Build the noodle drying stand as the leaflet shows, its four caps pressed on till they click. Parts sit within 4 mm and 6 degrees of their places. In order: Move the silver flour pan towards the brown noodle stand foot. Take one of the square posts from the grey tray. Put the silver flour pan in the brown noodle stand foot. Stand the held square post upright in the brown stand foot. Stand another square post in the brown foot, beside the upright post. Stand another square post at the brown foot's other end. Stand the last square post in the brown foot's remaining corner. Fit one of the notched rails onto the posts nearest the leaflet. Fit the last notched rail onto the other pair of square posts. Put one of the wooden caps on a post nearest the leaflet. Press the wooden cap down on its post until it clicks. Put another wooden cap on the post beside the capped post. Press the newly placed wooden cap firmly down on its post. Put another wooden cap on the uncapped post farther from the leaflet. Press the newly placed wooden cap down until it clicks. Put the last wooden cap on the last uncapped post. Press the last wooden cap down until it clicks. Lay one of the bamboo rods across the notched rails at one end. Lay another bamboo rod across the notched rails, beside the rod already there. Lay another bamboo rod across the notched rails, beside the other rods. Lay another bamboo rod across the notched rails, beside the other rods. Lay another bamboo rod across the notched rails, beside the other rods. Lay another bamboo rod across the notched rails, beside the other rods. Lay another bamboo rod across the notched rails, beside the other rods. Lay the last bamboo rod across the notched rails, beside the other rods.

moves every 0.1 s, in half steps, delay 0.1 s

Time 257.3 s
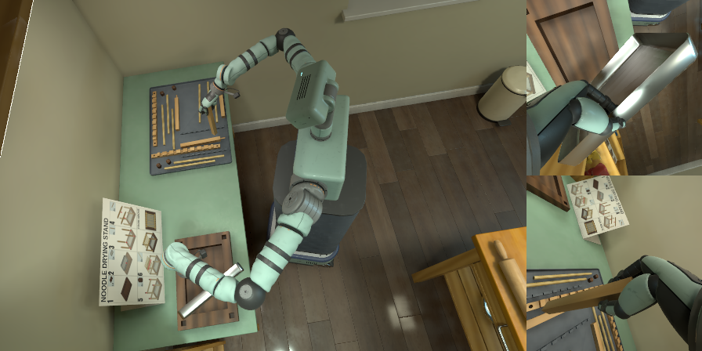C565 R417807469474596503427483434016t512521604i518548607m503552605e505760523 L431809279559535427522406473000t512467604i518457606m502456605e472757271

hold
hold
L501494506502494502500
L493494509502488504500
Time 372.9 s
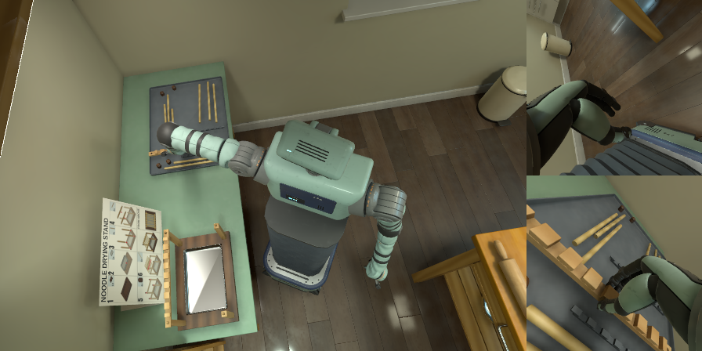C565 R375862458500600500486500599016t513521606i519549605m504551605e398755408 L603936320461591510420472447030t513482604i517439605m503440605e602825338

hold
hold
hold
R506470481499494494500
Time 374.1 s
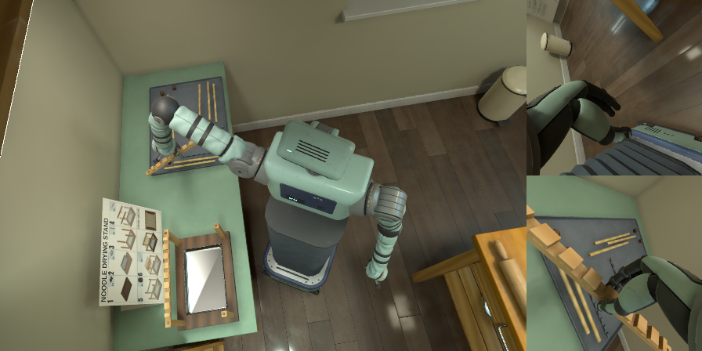C565 R381828430530595496454518587016t513521606i519549605m504551605e407716407 L603936320461591510420472447030t513482604i517439605m503440605e602825338

R528426397485456467500
R530430395485454467500e542464518
R529434393482452466500
R531438392481450468500
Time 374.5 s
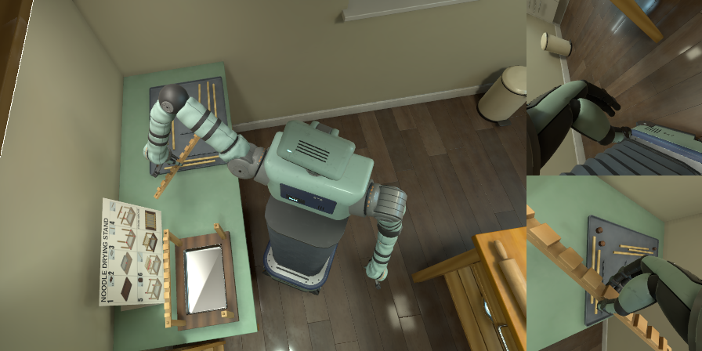C565 R387813408552585501435539565016t513521606i519549605m504551605e417704409 L603936320461591510420472447030t513482604i517439605m503440605e602825338

R534440394481448468500
R534444396481446468500
R534448396479446470500
R534454400477446472500
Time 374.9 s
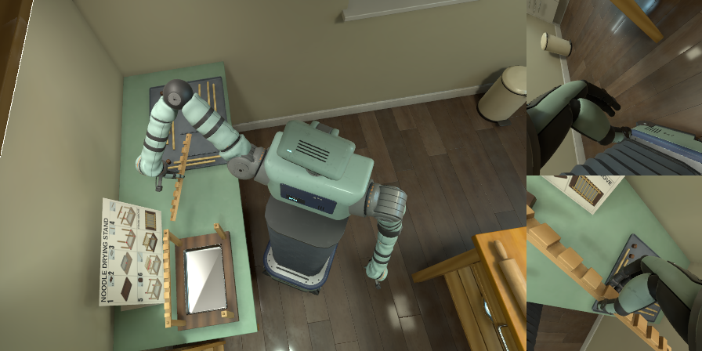C565 R395800386568572514427562529016t513521606i519549605m504551605e421702411 L603936320461591510420472447030t513482604i517439605m503440605e602825338

R535458404477444472500
R535460408477444474500
R533464412475444474500e466538497
R534468416476442476500
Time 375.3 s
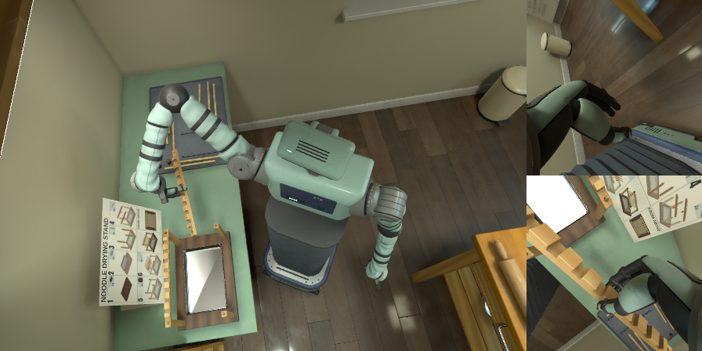C565 R402791366570563533437577488016t513521606i519549605m504551605e417707411 L603936320461591510420472447030t513482604i517439605m503440605e602825338

R534470420474442479500
R533472424474444480500
R533476426474444480500
R531480431474444482500
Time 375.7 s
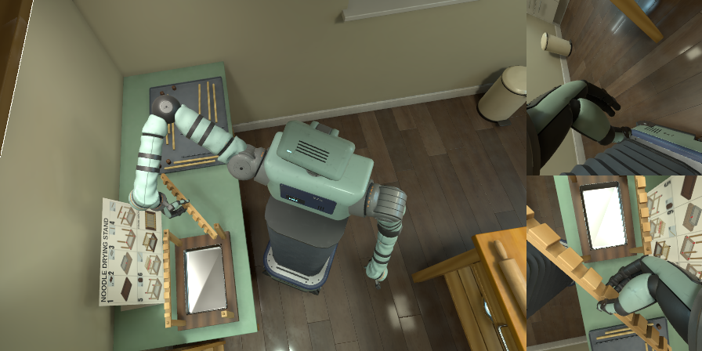C565 R409786349561561551463579450016t513521606i519549605m504551605e408716408 L603936320461591510420472447030t513482604i517439605m503440605e602825339

R532482437472444485500
R530486441472442485500
R530488443472442485500
R531490447473444487500
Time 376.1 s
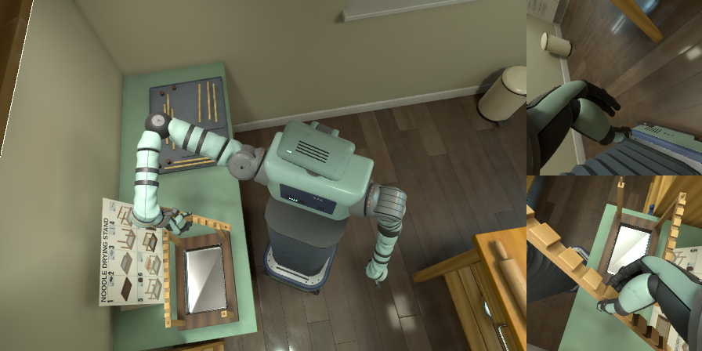C565 R415783336542566562501568427016t513521606i519549605m504551605e399726399 L603936320461591510420472447030t513482604i517439605m503440605e602825338

R529492449471446489500
R529496451471444489500
R528498455471444489500
R528502457469446491500
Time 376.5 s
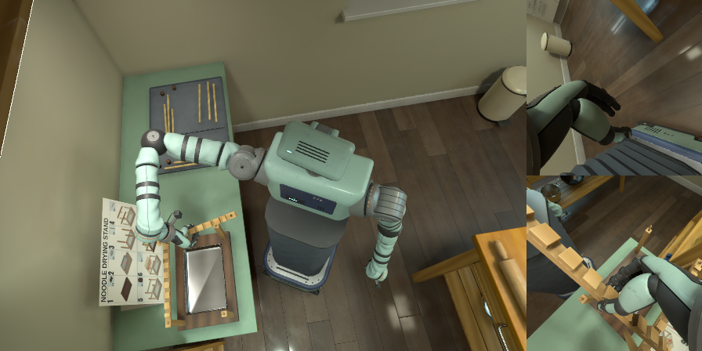C565 R420782324522577560540549423016t513521606i519549605m504551605e394735389 L603936320461591510420472447030t513482604i517439605m503440605e602825338

R528504459469444493500
R528508463469444493500e494530456
R529510465469446493500
R529514467469444493500
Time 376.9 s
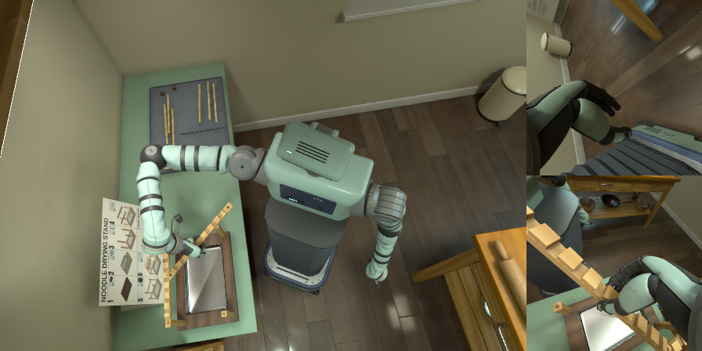C565 R425785315503589546574529439016t513521606i519549605m504551605e392742379 L603937320461591510420472447030t513482604i517439605m503440605e602825339

R529518467469444493500
R529528471469446493500
R529538473467446495500
R528548475467446495500
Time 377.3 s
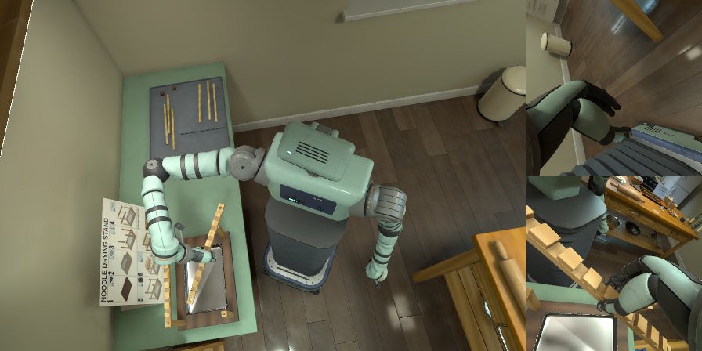C565 R431791307493597522595513471016t513521606i519549605m504551605e391752371 L603936320461591510420472447030t513482604i517439605m503440605e602825339

R526552479469448495500
R524548483476458496500
R519542488480468498500
R511538493488482499500
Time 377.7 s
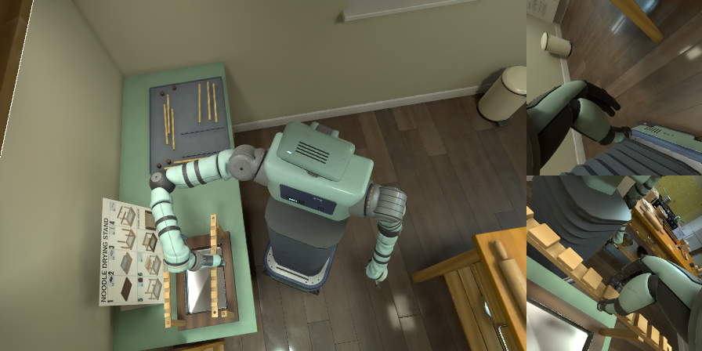C565 R436803301493600499600507504016t513521606i519549605m504551605e393765366 L603936320461591510420472447030t513482604i517439605m503440605e602825339

R504532500496494500500
R502516502
hold
hold
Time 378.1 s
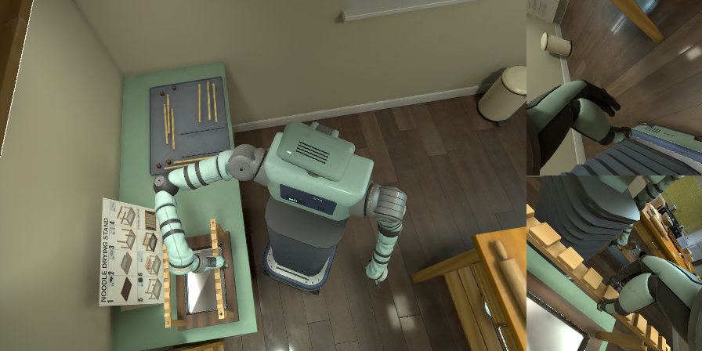C565 R437809300493600495599507509016t513521606i519549605m504551605e394770365 L603936320461591510420472447030t513482604i517439605m503440605e602825339

hold
hold
R500496504
hold
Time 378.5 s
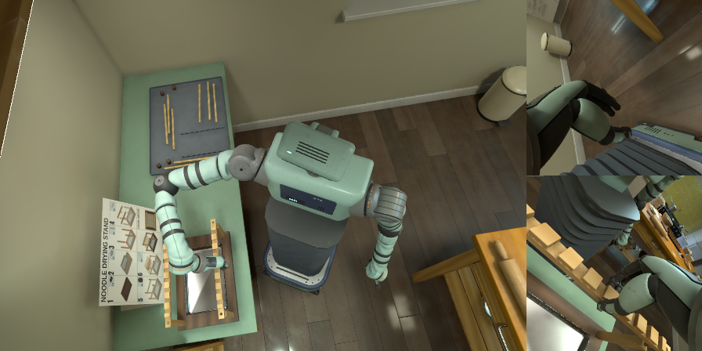C565 R437809300493600495599507509016t513521606i519549605m504551605e394770365 L603937320461591510420472447030t513482604i517439605m503440605e602825339

R502496504
hold
hold
R504502502500500502500
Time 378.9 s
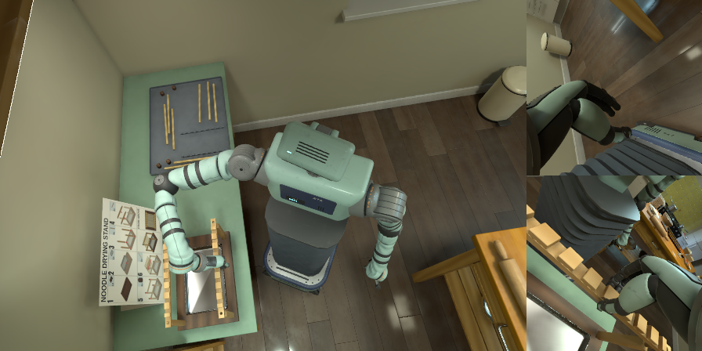C565 R437809301493600495599507509016t513521606i519549605m504551605e394770366 L603936320461591510420472447030t513482604i517439605m503440605e602825339

R504506502
R504506502
R502506502
R500506502
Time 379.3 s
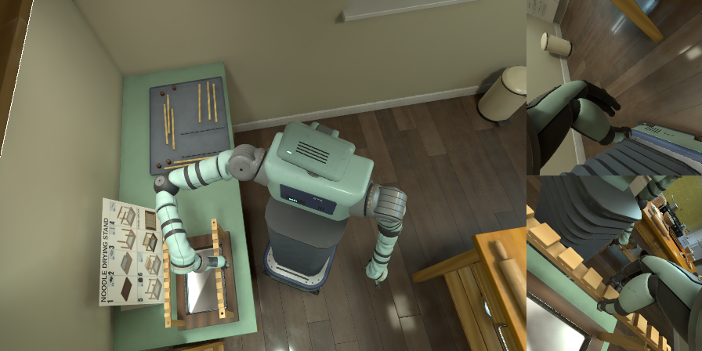C565 R438811301492600495599508509016t513521606i519549605m504551605e395771366 L603937320461591510420472447030t513482604i517439605m503440605e602825339

R500506502
R502508500
R502512500
R502514502
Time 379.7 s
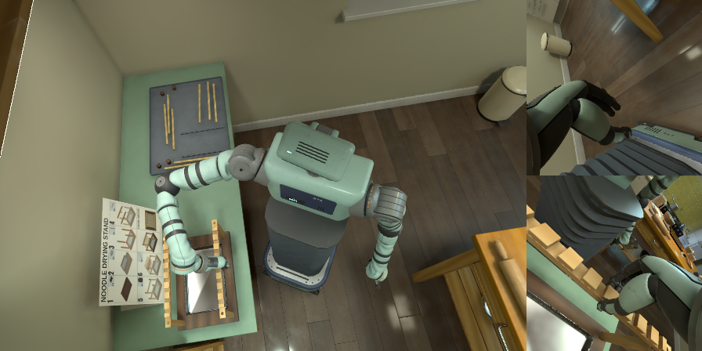C565 R438813301492600495599508509016t513521606i519549605m504551605e395772366 L603936320461591510420472447030t513482604i517439605m503440605e602825339

R502516502
R500514502
R500512502498500502500
R500506500e506514501
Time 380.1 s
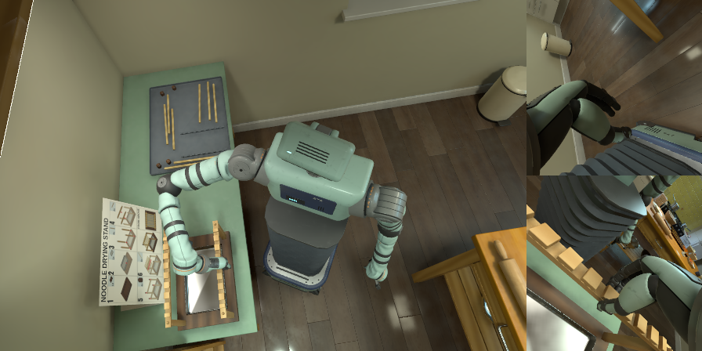C565 R438817301492600495599508509016t513521606i519549605m504551605e396775366 L603937320461591510420472447030t513482604i517439605m503440605e602825339

R502502500e504510500
hold
hold
hold
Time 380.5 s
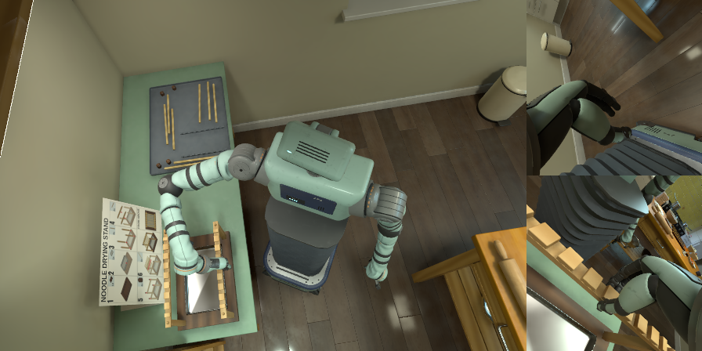C565 R438818301491599494599509509016t513521606i519549605m504551605e396776366 L603937320461591510420472447030t513482604i517439605m503440605e602825339

Rt501506499i499501501m500501500
R500498502t500502500i500501500m500501500
Rt500499500
Rt500498500i500500499
Rt500498500i500501500m500501500
R500494502t500497500i500502500m500503500
R500478502t500495499i500506500m500506500
R500464504502504500500i500509500m500509500
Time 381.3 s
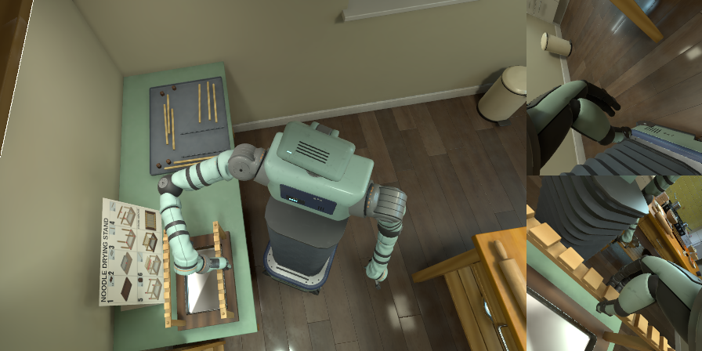C565 R438818301491599494599509509021t513519606i518551605m504553605e396776367 L603937320461591510420472447030t513482604i517439605m503440605e602825339

R495456513508512499500t500498499m500507500
R486452521512522501500t500501499
R477460532516534500500i499502500
R470472541522544502500
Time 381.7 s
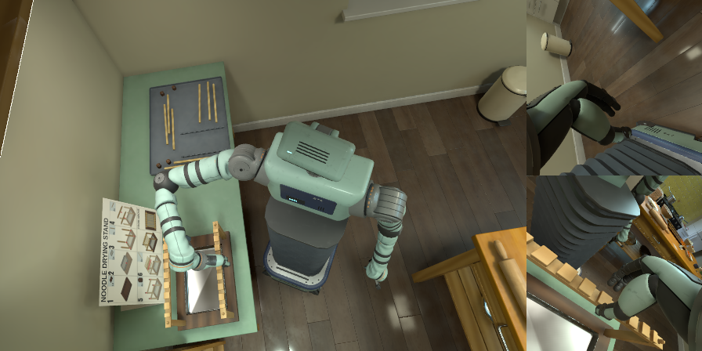C565 R436810304491600500600509500033t513515605i518560605m504561605e394769369 L603937320461591510420472447030t513482604i517439605m503440605e602825339

R463484550528552501500t500501500
R459494552528556503500
R459504554529556505500
R457510555531556505500
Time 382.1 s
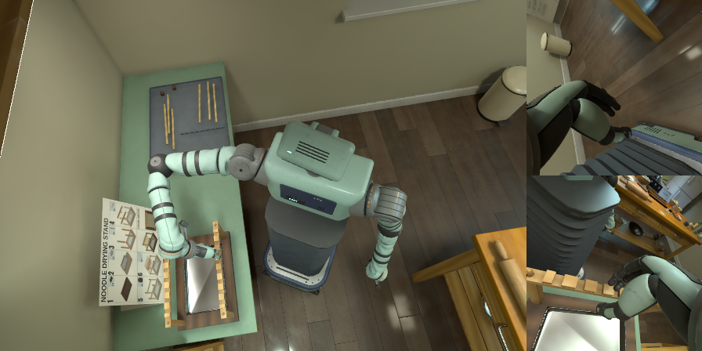C565 R428806314494597522592514464032t513517605i517561605m504561605e392758381 L603936320461591510420472447030t513482604i517439605m503440605e602825339

R457512555529556505500
R457514557529558505500
R457516557529558507500
R455516557527556507500
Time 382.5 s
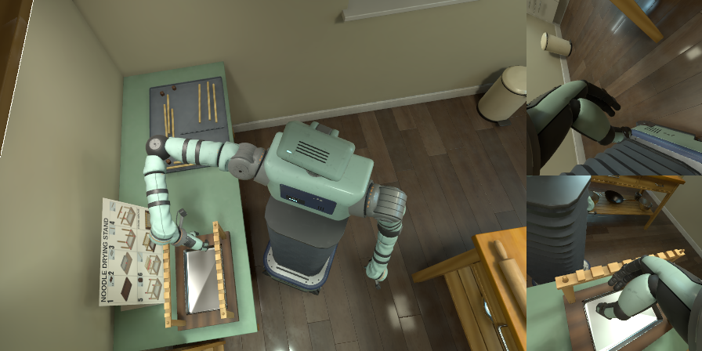C565 R419809328505590544568529433031t513517605i517561605m504561605e393746392 L603936320461591510420472447030t513482604i517439605m503440605e602825339

R456516559527556507500
R454518559525558510500
R454518561525558512500
R454518563525558512500
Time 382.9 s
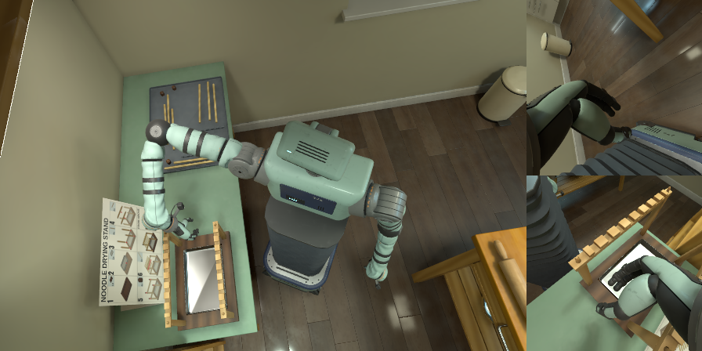C565 R409813341523580555532547418031t513517605i517561605m504561605e397733399 L603936320461591510420472447030t513482604i517439605m503440605e602825339

R454520563525558512500
R454520563523556514500
R452520563522556516500
R452520567522558516500
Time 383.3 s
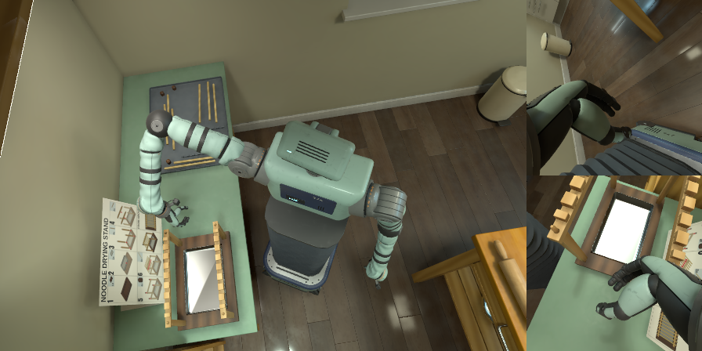C565 R399818355542573555490564423031t513517605i517561605m504561605e401724401 L603936320461591510420472447030t513482604i517439605m503440605e602825339

R452522567522558516500
R452522567522556518500
R453522571520556520500
R451522571518558522500
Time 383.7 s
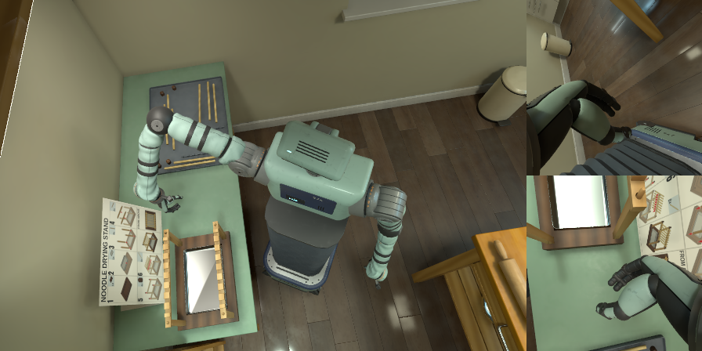C565 R388823370556570544452571448031t513517605i517561605m504561605e403720401 L603936320461591510420472447030t513482604i517439605m503440605e602825339

R451524571517558524500
R451524573517556526500
R451526575517554528500
R451528575515554529500
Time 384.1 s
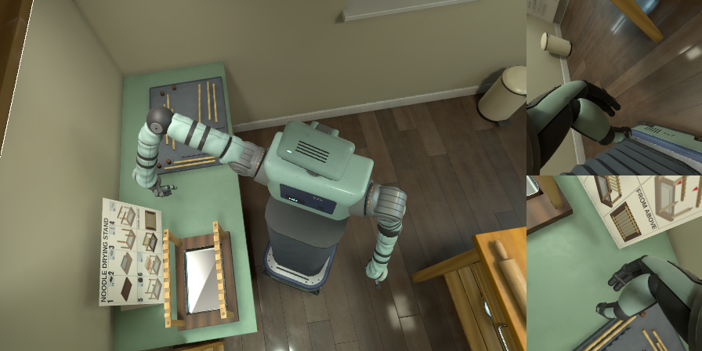C565 R377829386559576527425564486031t513517605i517561605m504561605e403720400 L603936320461591510420472447030t513482604i517439605m503440605e602825339

R451528577513554531500
R450530579511554533500
R448532580510552535500
R448534582510552537500
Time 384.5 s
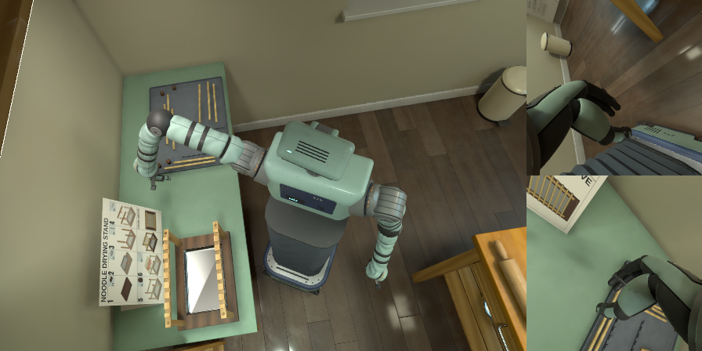C565 R365837403549586512415545526031t513517605i517561605m504561605e401725402 L603936320461591510420472447030t513482604i517439605m503440605e602825339

R448540584508550539500
R448546584506548542500
R449550577504542542500
R453554571504538540500
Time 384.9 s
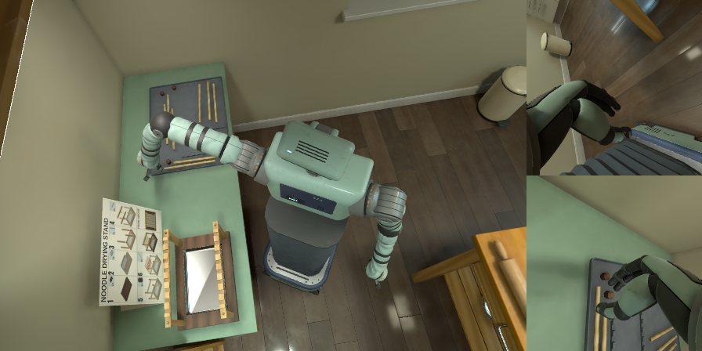C565 R352846422526597502423519561031t513517605i517561605m504561605e399737407 L603936320461591510420472447030t513482604i517439605m503440605e602825339

R460554560503530532500
R470548545503522526500
R484540522502512516500
R496532502
